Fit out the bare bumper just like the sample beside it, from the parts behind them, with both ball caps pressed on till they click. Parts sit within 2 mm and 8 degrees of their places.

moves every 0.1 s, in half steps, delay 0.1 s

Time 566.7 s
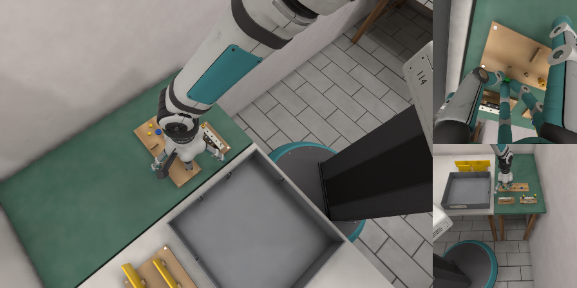C568 R486657306500600500485500599011t500486646i599468640m509513647r494508646l405469643e545511307

R526456557500536500500i499500500l503501501
R528468563500538500500i503499498l503501501
R528482563500536500500
R526494561500534500500
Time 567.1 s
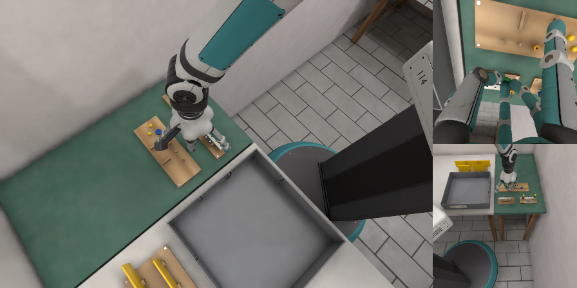C568 R491648317500600500510500600011t500486646i595469643m509513647r494509646l409470644e550502313

R524502551500530500500m494488493l501500501
R517502537500522500500
R511502520502512498500
R506500508
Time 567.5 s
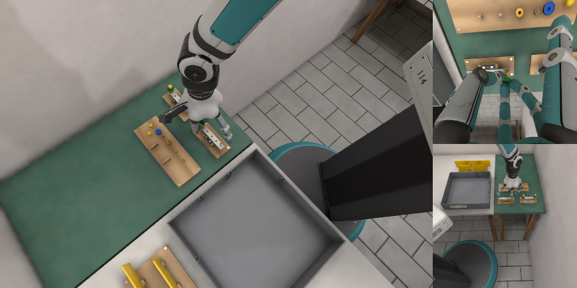C568 R495648328500600499531501595011t500486646i599468641m510513647r494509646l410471645e552500319

hold
R502498500
Rm496499498r504495496
Rt500503498r504495496
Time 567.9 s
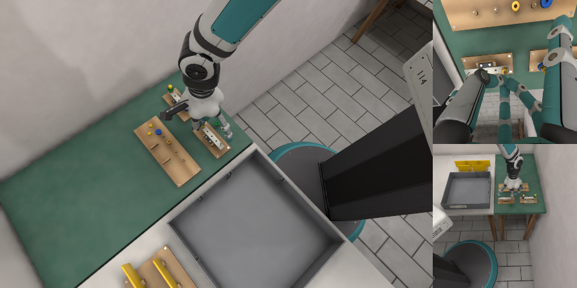C568 R496648329500600500533499594001t500493643i599468640m507504643r494508645l411471645e552501320

Rt500496504i513495489m500505504r500500502l476493484
Rt500497504m499503504r501500502
Rt500499504m498502503r502499502
Rt500503501m496498500r504495502
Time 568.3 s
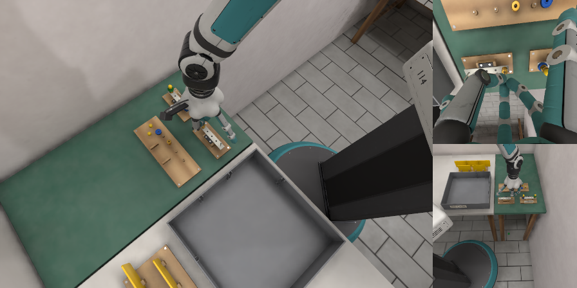C568 R496648329500600501533499594004t500490646i607465634m508507646r493508647l393466635e552501320

Rt500505500m495495502r505495501l498499498
Rt500502499i502500498r505495499
Rt500506497i501500499m494495495r508492496l502500501
Rt500510494i498501502m492492490r510489493l505501504
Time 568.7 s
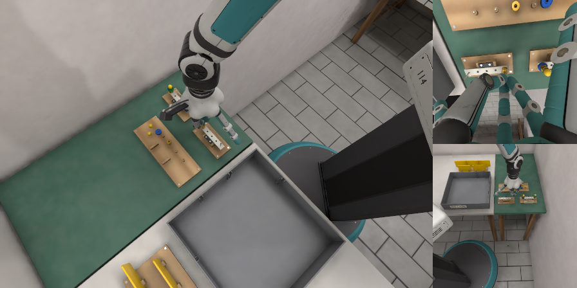C568 R496648329500600501533499594000t500493647i611464631m507506651r494506650l387464629e552501320

Rt500506497i493503506m495497494r507494496l506502505
Rt500503499i495502504m495498497r506495497l506502505
Ri497501502l506502505
Ri499500500m495497497l506502504
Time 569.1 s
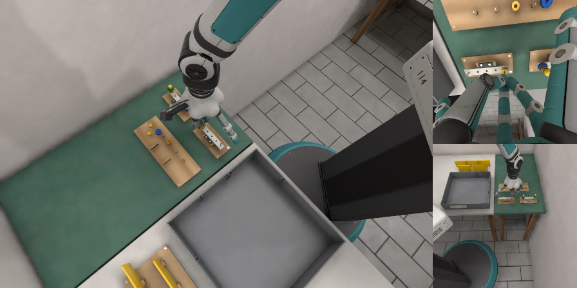C568 R496648329500600501533499594000t500494646i605466636m507506648r494505651l393465634e552501320

Ri498501501
Rt500503498i497501502r506495497
R492498500t500500499i499500501m497499498r504497498l498500499
R478498499t500493500i505498496m501505499r499504499l494498496
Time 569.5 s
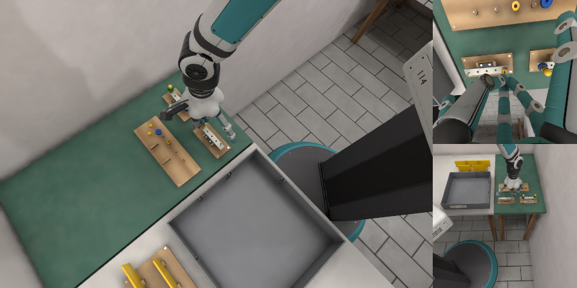C568 R496648329500600501533499594000t500494647i603467637m507506648r494505651l399467638e552501320

R454500496t500485501i510497492m506511500r494512499l489497492
R432504496t500487500i509497492m505511499r493513496l491497493
R420514493i506498495r492513500l494498495
R414524493r496506499
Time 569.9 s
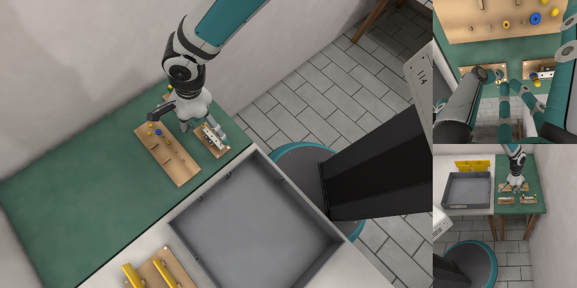C568 R486648328501600501533499594018t500481647i610464631m511514647r491512648l389464631e549506319

R414532493r499502499
R418536493
R436532496
R456524496
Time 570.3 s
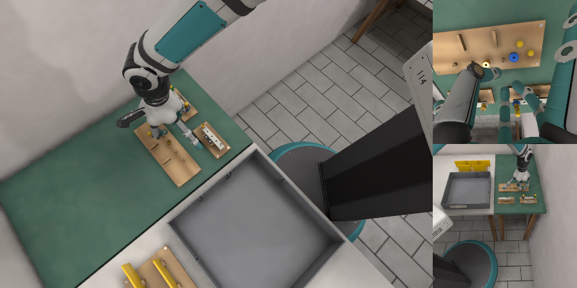C568 R470654327501600501533499594026t500479646i613463629m512517646r488517647l387464629e541522318

R478512499
hold
R500498502
hold
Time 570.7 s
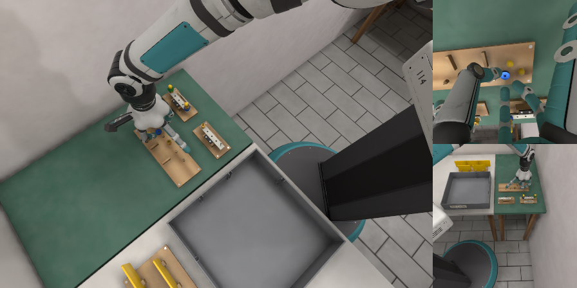C568 R462659326501600501533499594026t500479646i613463629m512517646r488517647l387464629e539530317

hold
hold
R504508500
R504516500
R502516500
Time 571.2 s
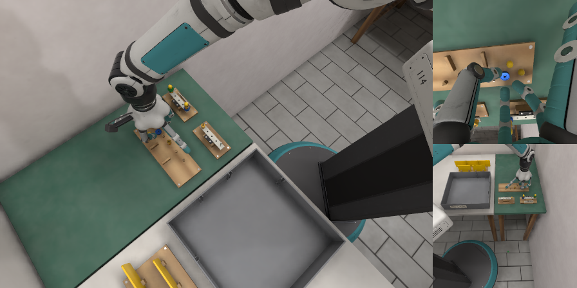C568 R462660326501600501533499594026t500479646i613463629m512517646r488517647l387464629e539530317

R500510502
hold
hold
hold
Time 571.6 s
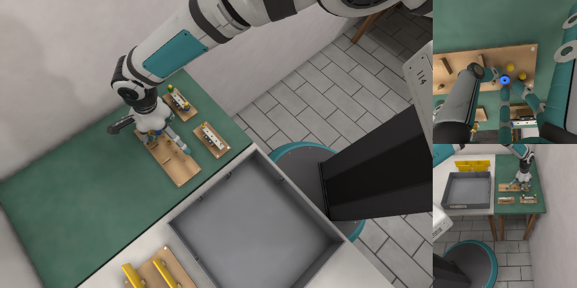C568 R462662326500600501533499594026t500479646i613463629m512517646r488517647l387464629e538533318

R502498500
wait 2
Rt500503500m499498500r502497500
Rt500505500m498497500r503496500
Rt500505500m498497500r503496500
Rt500505500m497496500r503496500
Rt500505500r503496500
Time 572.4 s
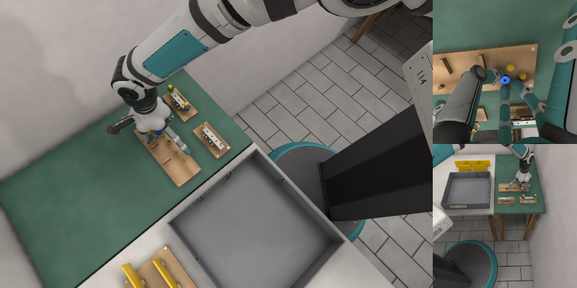C568 R462662326500600501533499594019t500483647i613463629m511515646r490514647l387464629e538533318

Rt500505500m497496500r503495500
Rt500499500m497496500r500499499
Rm497496500
Rt500506497m498498498r503495497
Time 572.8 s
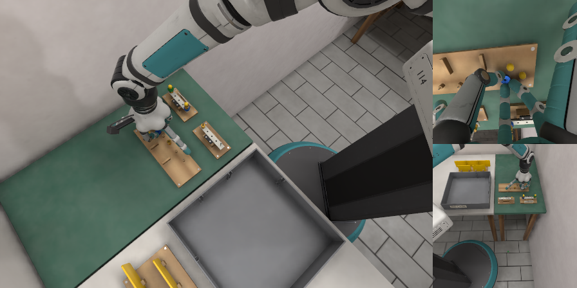C568 R462662326500600501533499594012t500486647i613463629m508512647r492512648l387464629e538533318

Rt500509496i497501503m499498497r504495497l503501503
Ri495502505r504495498l505501504
Ri495502505m498498498l505502504
Rt500504498i495501504m497498499r503496498l504501503
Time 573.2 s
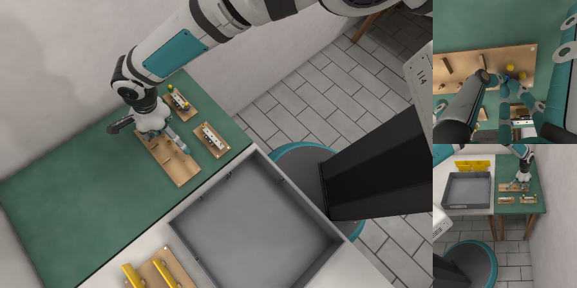C568 R462662326500600501533499594005t500491645i611464631m508509645r493509645l390464632e538533317

Rt500505497i496501503m497497498r504495497l506502505
R502496500t500506497i497501502m497497498l506502505
R502486500t500507496i499501501m496497497r505494496l506502504
R510472498500494502500i500501500l504501503
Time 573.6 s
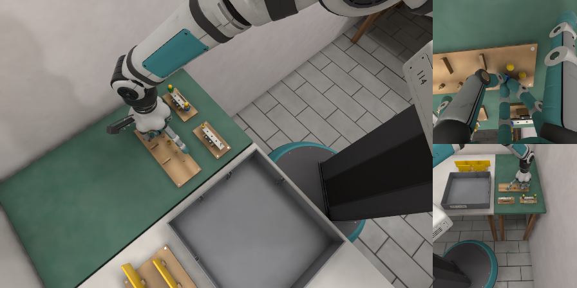C568 R462662326500600501533499594005t500490645i603466638m507508645r494508646l395466636e538532317

R522456497500486502500t500505497i500500499m497498498r504495497l505501503
R544448492498476500500i499500500l505502503
R567448484498466500500
R587454479500458500500m497497498l504501502
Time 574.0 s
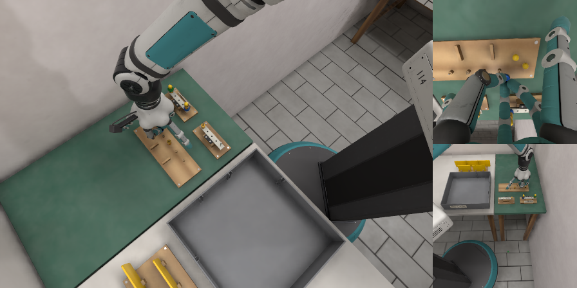C568 R466654325500600500523500597005t500491645i598469642m507509645r494508646l403468641e541522317

R599466475500454498500t500507496m496496497r505494496l504501502
R603480474500454498500t500508496m496495497r505493495l504501502
R603492474500454498500t500508495m495495496l504501502
R601498475500456498500l503501501
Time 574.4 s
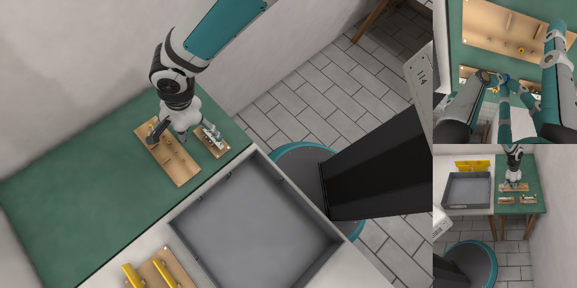C568 R486647320499600500491500600005t500491645i595469643m507509645r494508646l407470644e549504314

R593502477500458498500i504498497
R575504483500466500500r506493495
R552504488500478500500
R530502495498488498500
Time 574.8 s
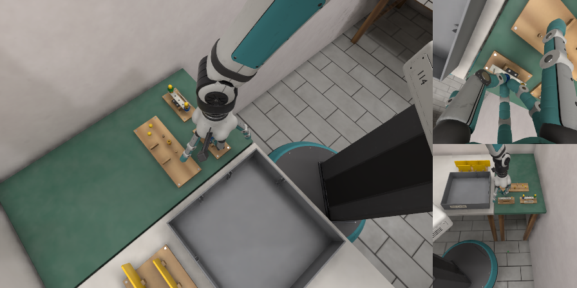C568 R503647315500600501464499593005t500491645i595469643m507509645r493508646l411471645e555496312

R514500498498494498500t500505498m497497498r504495497l501500500
Ri504499497
Rt500505497
hold
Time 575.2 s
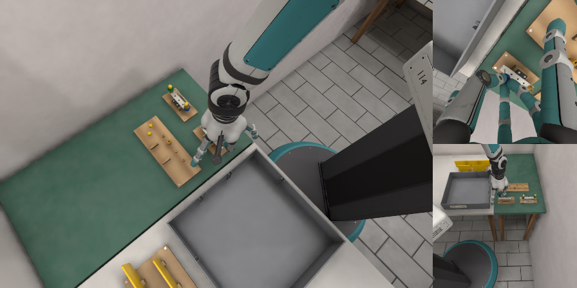C568 R509648314500600500456500590005t500491646i595469643m507509645r494508646l412471645e555495312

hold
R502500504
R504502504
hold
